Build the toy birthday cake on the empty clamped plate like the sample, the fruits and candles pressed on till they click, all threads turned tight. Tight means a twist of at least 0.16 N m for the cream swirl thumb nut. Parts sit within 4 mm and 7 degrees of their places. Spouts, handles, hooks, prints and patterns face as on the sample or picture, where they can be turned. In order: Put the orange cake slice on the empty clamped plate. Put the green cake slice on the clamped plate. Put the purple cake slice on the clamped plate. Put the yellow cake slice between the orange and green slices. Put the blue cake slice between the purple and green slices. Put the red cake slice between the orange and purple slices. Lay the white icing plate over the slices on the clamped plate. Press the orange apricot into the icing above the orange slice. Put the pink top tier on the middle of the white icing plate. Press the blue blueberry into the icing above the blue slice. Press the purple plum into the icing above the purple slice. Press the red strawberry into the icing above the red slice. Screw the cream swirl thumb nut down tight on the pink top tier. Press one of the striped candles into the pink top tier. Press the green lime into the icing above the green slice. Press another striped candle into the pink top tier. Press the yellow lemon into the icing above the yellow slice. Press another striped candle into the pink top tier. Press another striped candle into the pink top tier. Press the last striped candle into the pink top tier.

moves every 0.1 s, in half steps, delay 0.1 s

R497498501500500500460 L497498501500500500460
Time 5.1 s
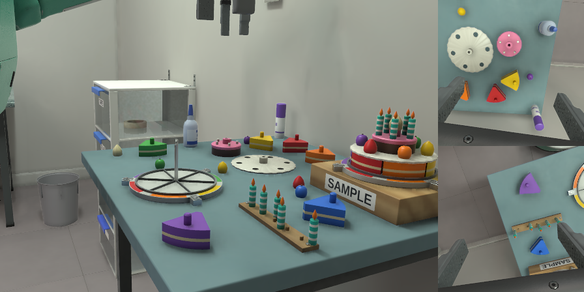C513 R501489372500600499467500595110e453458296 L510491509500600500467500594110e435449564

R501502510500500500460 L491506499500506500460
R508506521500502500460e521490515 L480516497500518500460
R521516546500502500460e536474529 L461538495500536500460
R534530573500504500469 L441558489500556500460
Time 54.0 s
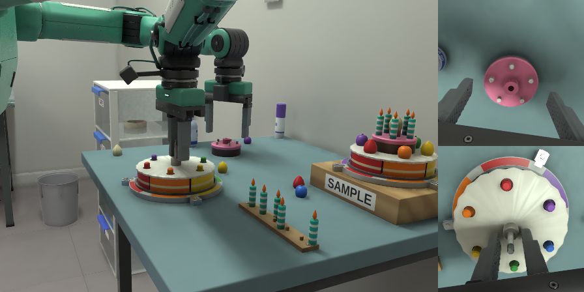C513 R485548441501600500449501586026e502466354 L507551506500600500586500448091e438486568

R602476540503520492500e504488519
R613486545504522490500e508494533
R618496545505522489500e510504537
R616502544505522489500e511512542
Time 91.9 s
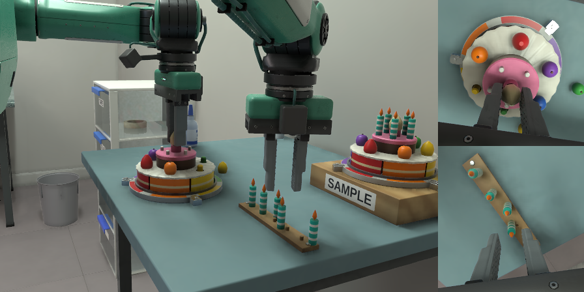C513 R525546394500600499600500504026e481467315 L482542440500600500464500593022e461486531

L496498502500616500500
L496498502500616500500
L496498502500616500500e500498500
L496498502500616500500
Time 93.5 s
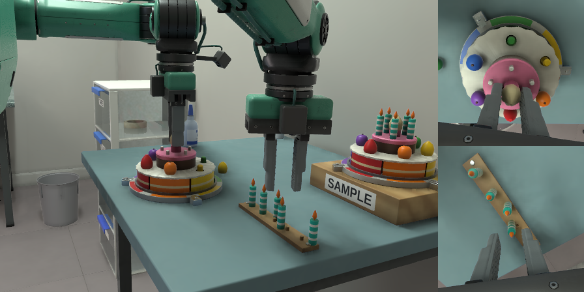C513 R525546394500600499600500504026e481467315 L481542440500600499517499402022e461484531

L499500502500614500500
L497500501500614500500
L497500501500616500500
L497500501500608500510e501496498
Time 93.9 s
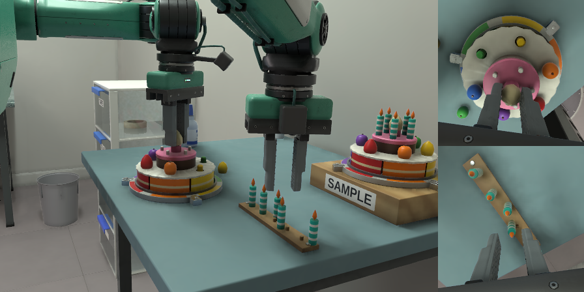C513 R524546394500600499600500504026e481467315 L482542440500600500439499421022e461483531

L497500501500570500500
L497498501500524500500
L497498501500462500500
L499498502500412500500
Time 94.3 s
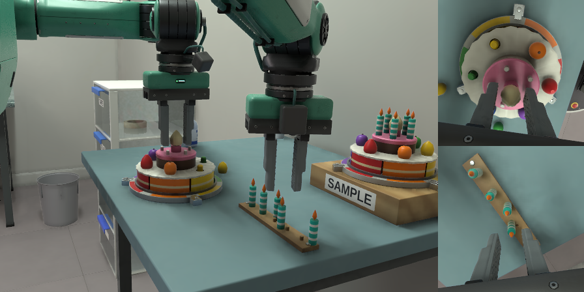C513 R525546394500600499600500504026e480467315 L481542440500600500408500461032e461482531

L499498502500390500500
L497498501500386500500
L497498501501384498500e501496498
L496498502501384498500
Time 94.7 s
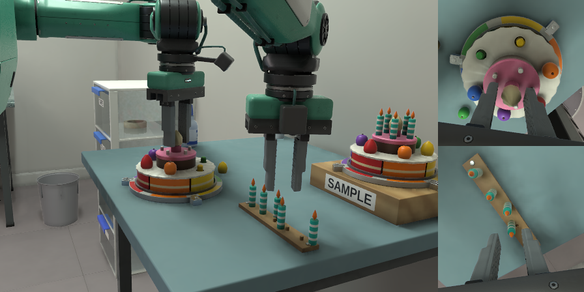C513 R525546394500600499600500504026e480467315 L482542440499600500455499411032e461484531

L497498501500384500500
L497498501498384499500
L499498502500384500500
L497498501500386500500e500502500
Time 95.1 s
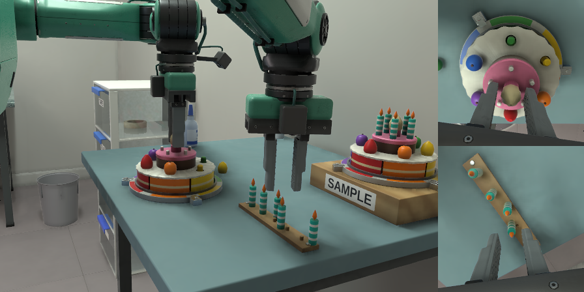C513 R525546394500600499600500504026e480467315 L482542440500600499537499407032e461484531

L497498501500386500500
L497498501500384500500
L496500502500384500500e500504500
L499498502500384500500
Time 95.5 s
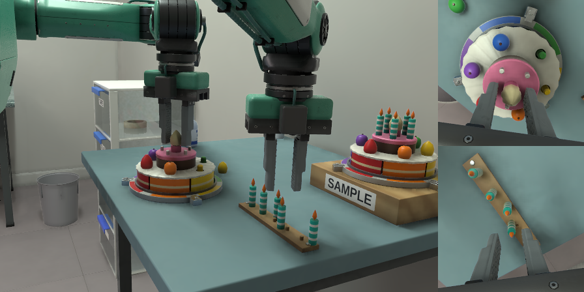C513 R525546394500600499600500504026e481467315 L481542440500600499594500465032e461485531

L497498501500384500500
L497498501500386500500e500504500
L497498501500386500500
L499498502500386500500
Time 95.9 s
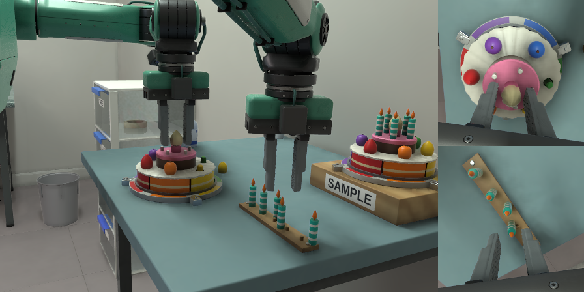C513 R525546394500600499600500504026e481467315 L481542440500600499589500546032e461485531

L497500501500386500500e500504500
L497498501500384500500
L497498501500384500500
L497498501500384500500e500506500
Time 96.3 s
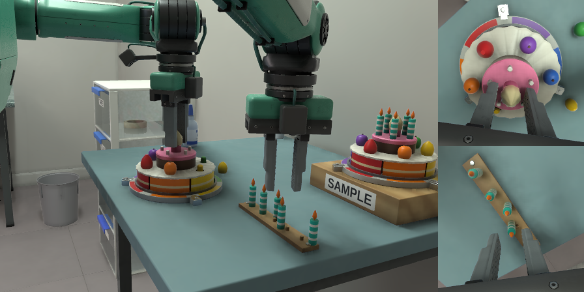C513 R525546394500600499600500504026e481467315 L481542440500600500526500597032e461486531

L499498502500384500500
L497498501500384500500
L497498501500384500500e500502500
L496498502500384500500
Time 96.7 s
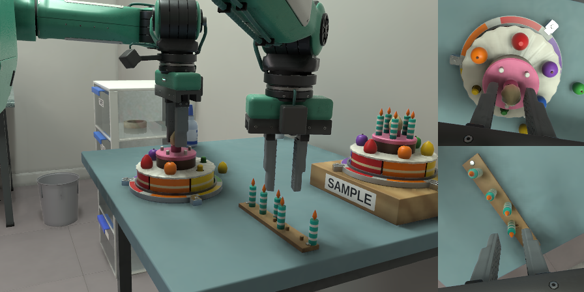C513 R525546394500600499600500504026e481467315 L482542440500600500446500584032e461487531

L498498503500386500500
L497500501500392500468
L497498501501428498500
L497498501501470498500
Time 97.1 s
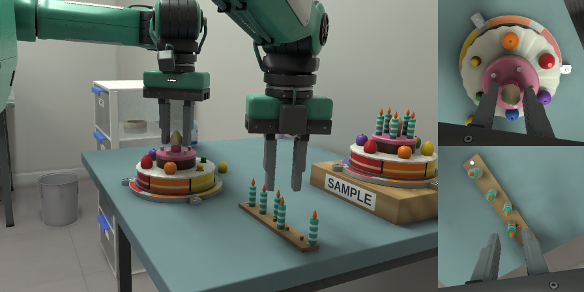C513 R525546394500600499600500504026e481467315 L482542440499600499402499518023e461488531

hold
L497498501498500499500
hold
hold
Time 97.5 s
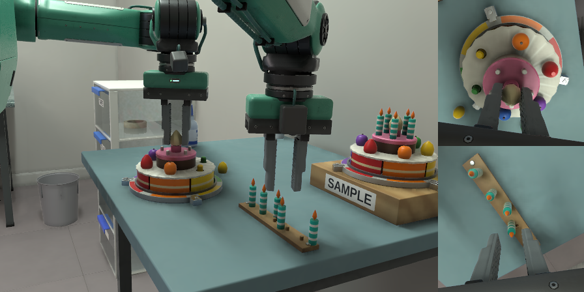C513 R525546394500600499600500504026e481467315 L482542440500600500400500505022e461488531

L497498501500546500500e501494498
L497498501500592500500
L497498501500614500500
L497498501500614500500e501494498
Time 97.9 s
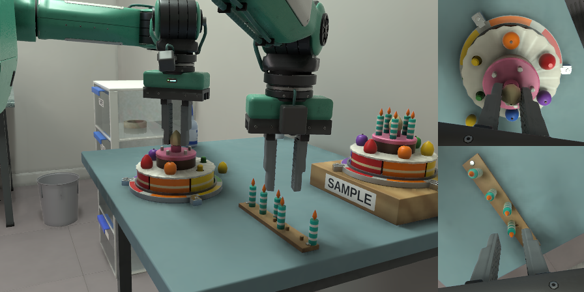C513 R525546394500600499600500504026e481467315 L482542440500600500407500536022e461487531

L497498501500616500500
L496498500500616500500
L494498501500616500500e500496500
L494498501500614500500
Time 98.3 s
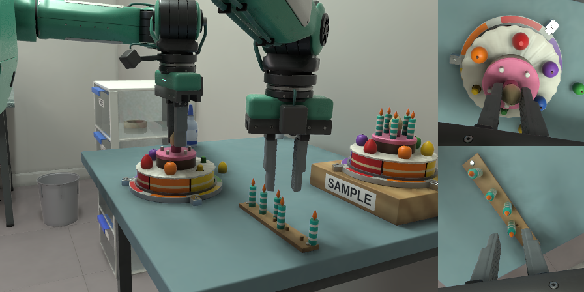C513 R525546394500600499600500504026e481467315 L482542440500600500464500593022e461486531

L494498501500614500500
R496498502 L496498502500616500500e501494498
L496498502500616500500
L496498502500616500500
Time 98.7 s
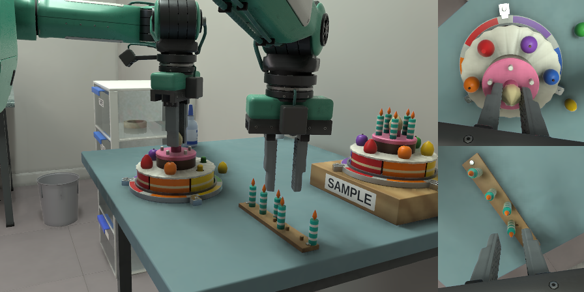C513 R525546394500600499600500503026e481467315 L482542440500600500545500590022e461485531

L496498502500616500500
L496498502500616500500e500496500
L496498502500616500500
L496498502500614500500
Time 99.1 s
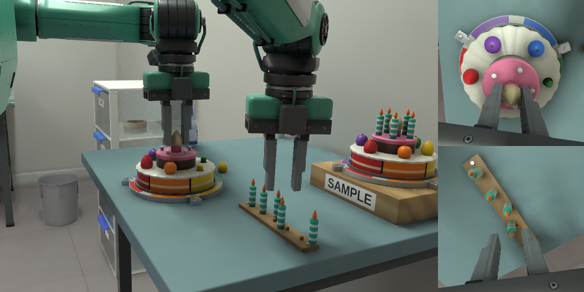C513 R525546394500600499600500504026e481467315 L482542440500600500596500527022e461485531

L498498503500616500500
L498498503500616500500e500496500
L498498503502614501500
L498498503502614501500
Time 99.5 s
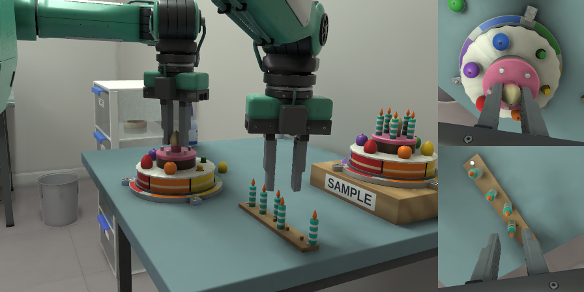C513 R524546394500600499600500504026e481467315 L481542440500600499584499446022e461484531

L498498503500616500500
L498498503500616500500e500498500
L499498502500616500500
L499498502500616500500
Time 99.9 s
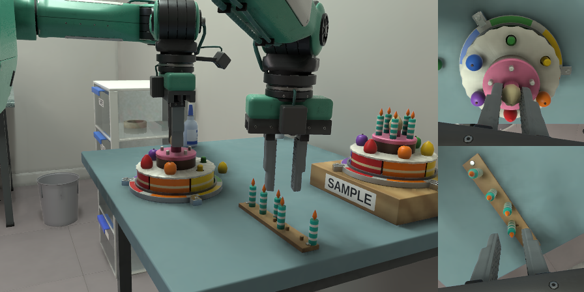C513 R525546394500600499600500504026e481467315 L481542440500600499517499401022e461484531

L499498502500614500500e501492498
L499498502500616500500
L499500502500616500500
L499500502500608500510
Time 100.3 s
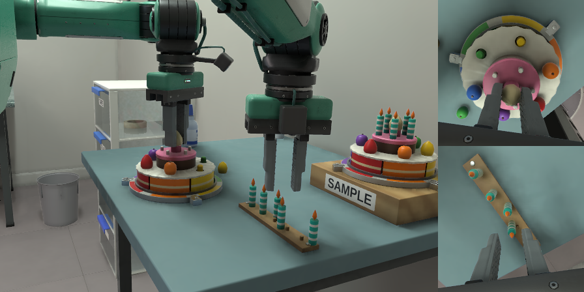C513 R524546394500600499600500504026e481467315 L481543440499600499439499421022e461483531

L497498501500570500500
L497498501500524500500
L497498501500462500500
L497498501500412500500e501496498
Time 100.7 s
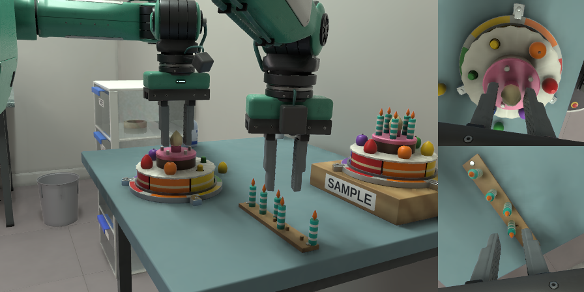C513 R525546394500600499600500504026e481467315 L482543440499600500408499462032e461483531

L497498501501388498500
L497498501501384498500
L497498501498384499500
L499498502498384499500
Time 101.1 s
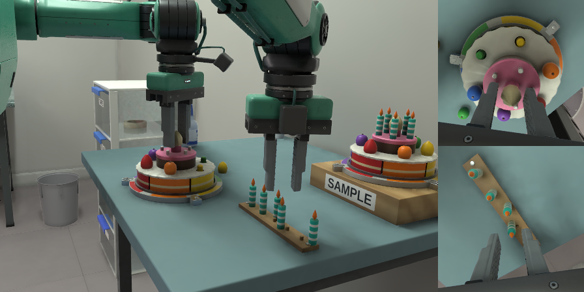C513 R525546394500600499600500504026e481467315 L481543440500600500455500411032e461483531

L499498502500386500500e500502500
L497498501500384500500
L497500501500384500500
L496500502500384500500e500504500
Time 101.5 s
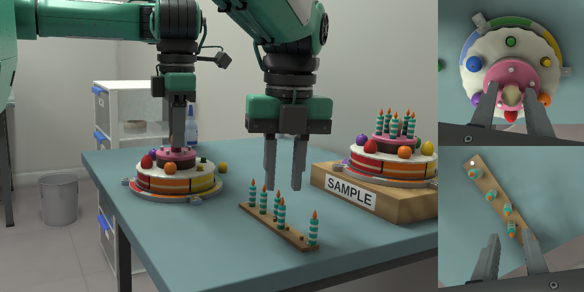C513 R525546394500600499600500504026e481467315 L482542440500600499536499407032e461484531

L497498501500384500500
L497498501500384500500
L497500501500384500500e501500498
L499498502500384500500
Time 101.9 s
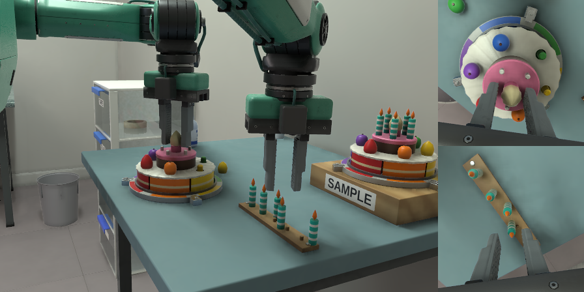C513 R524546394500600499600500504026e481467315 L481543440500600499593500465032e461485531

L497496501500386500500
L497496501500386500500
L496498502500384500500
L497498501500384500500e500502500
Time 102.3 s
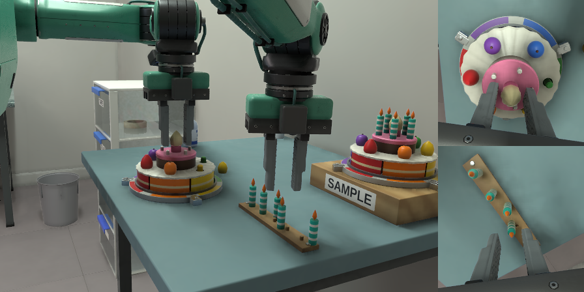C513 R525546394500600499600500504026e480468315 L482543440500600500589500545032e461485531

L497498501500384500500
L497500501500386500500
L497500501500384500500
L499498502498384499500e499506502
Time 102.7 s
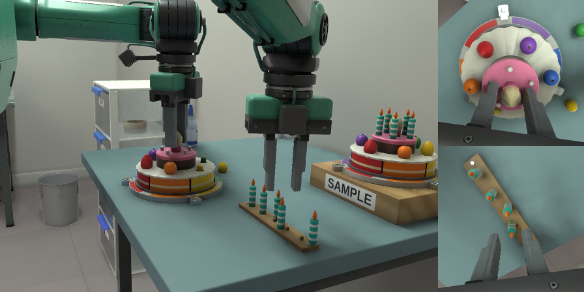C513 R524546394500600499600500504026e481467315 L481543440500600500526500597032e461486531

L499498502498384499500
L497498501500386500500
L497500501500386500500e500506500
L497498501500384500500
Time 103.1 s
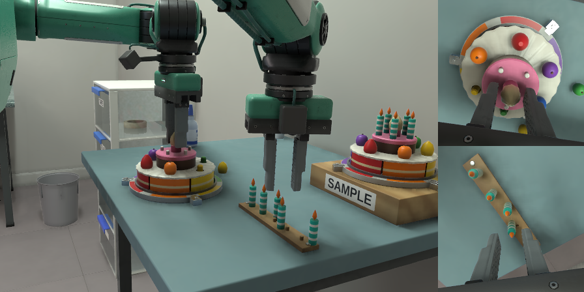C513 R524546394500600499600500504026e481467315 L482543440500600499446500584032e461487531

L496498502500384500500
L497498501500392500468e500504500
L497498501500430500500
L497498501500470500500
